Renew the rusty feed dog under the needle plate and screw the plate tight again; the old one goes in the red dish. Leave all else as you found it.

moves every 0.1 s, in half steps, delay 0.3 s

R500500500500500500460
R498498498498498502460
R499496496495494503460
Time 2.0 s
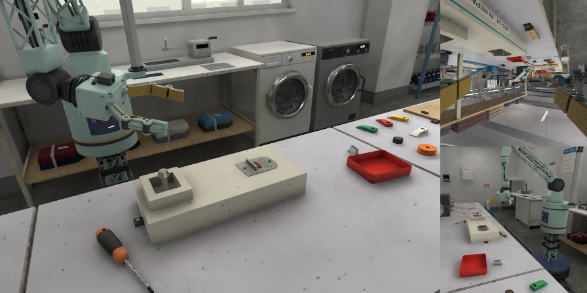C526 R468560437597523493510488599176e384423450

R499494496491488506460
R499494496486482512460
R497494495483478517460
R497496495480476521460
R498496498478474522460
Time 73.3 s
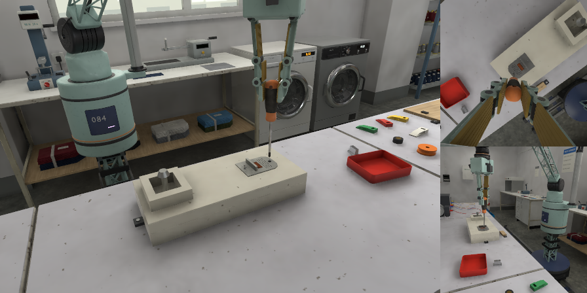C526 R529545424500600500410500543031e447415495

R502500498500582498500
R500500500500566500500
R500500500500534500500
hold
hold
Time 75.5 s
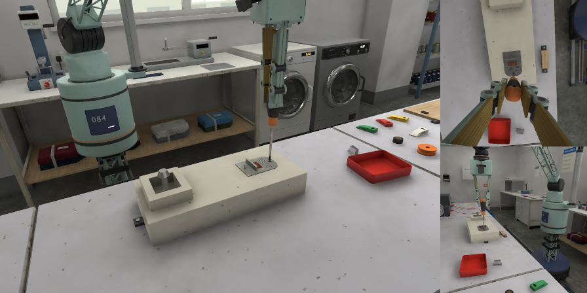C526 R529548423500600500480500598031e448416494

R498502502498418500500
R500502502500418500500
R500502500500418502500
R498502500500418500500
R498502500500418500500
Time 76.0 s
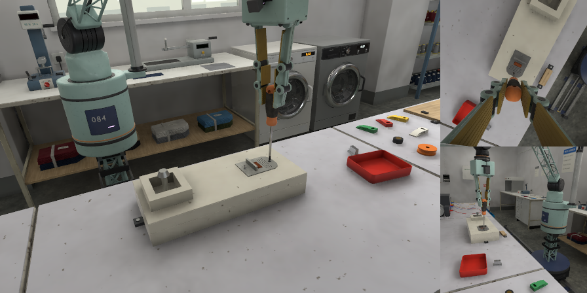C526 R529548423500600500427500568031e448415494

R498502500500418500500
R500502500500418502500
R498502500498418500500
R498502500500418500500
R498502500500420500500
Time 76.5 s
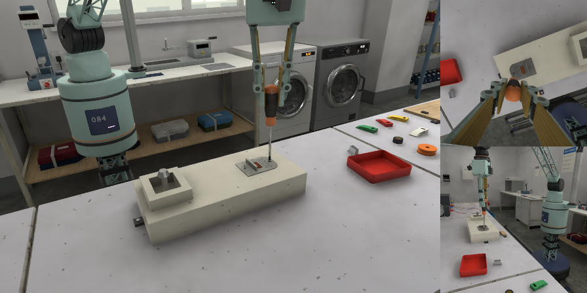C526 R529548423500600500400500498031e447416494

R500502498500420502500
R500502498500418502500
R498502498500418500500
R498502500500418500500
R498502500498418500500
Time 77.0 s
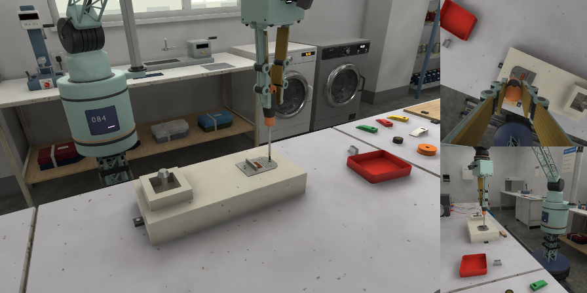C526 R528548423500600500429500430031e447415494

R500502498500418502500
R500502498500418502500
R501502496500418502500
R500502498498418500500
R500502498500420500500
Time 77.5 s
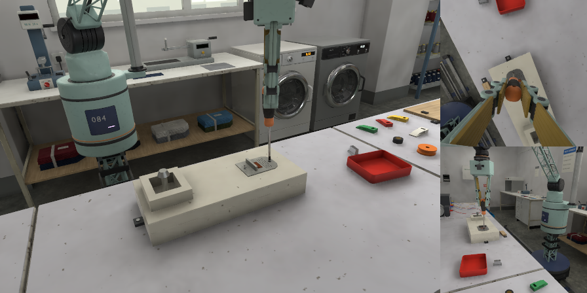C526 R528548423500600500498500400031e447415494

R502502498500420500500
R502502500498418500500
R502502500498418500500
R502502498500418500500
R502502498500418500500
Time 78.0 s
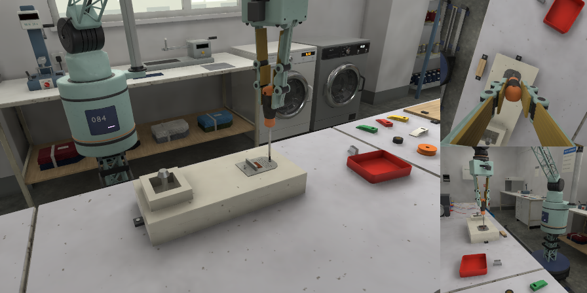C526 R528548422500600501568500426031e447416493

R500502500500418500500
R502502500498418500500
R502502498500418500500
R502502500500420500500
R502502500500420500500
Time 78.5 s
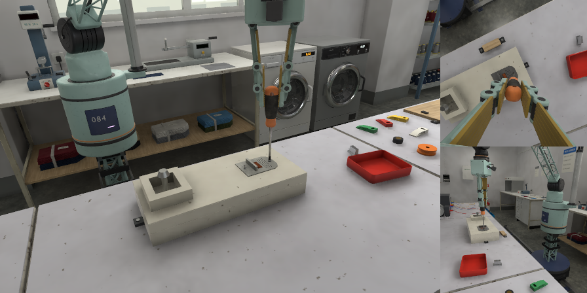C526 R529548422500600500600500494031e448416494

R502502500500434500500
R502502500500464500500
hold
R500502500
hold
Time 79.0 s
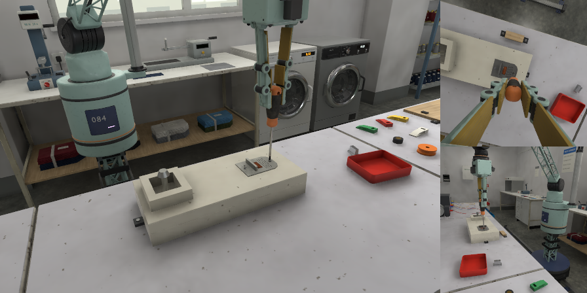C526 R529548422500600500582500558031e448416494

R500500500500508500500
R500498500500522500500
R500496498500542500500
R498496498500564500500
R498498500500576500500
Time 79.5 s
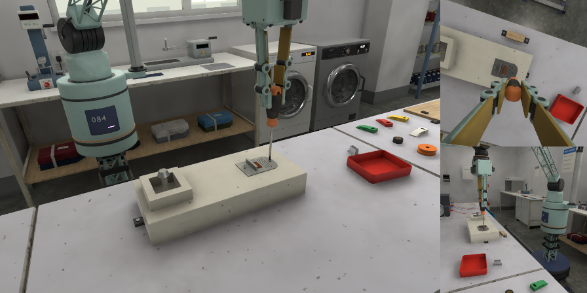C526 R529548422500600500583500556031e448416494

R498498500500580500500
R498498500500580500500
R498498500500580500500
R498500500500580500500
R500500500500582500500
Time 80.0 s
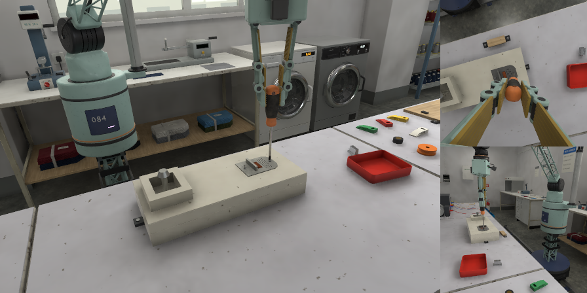C526 R529548422500600500600500496031e447416494

R500500502500582500500
R498500502500580500500
R498500502500580500500
R498498502500580500500
R500498502500582500500
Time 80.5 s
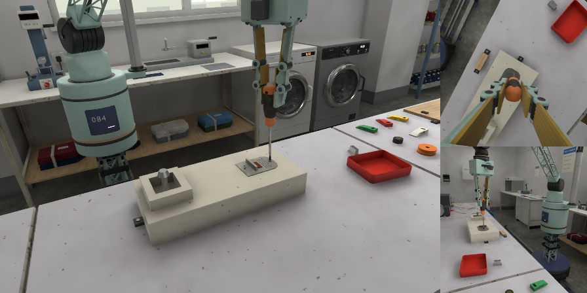C526 R528548422500600500569500428031e447416494

R500500502500580500500
R500500502500580500500
R500500502500582500500
R500500502500582500500
R502500500500580500500
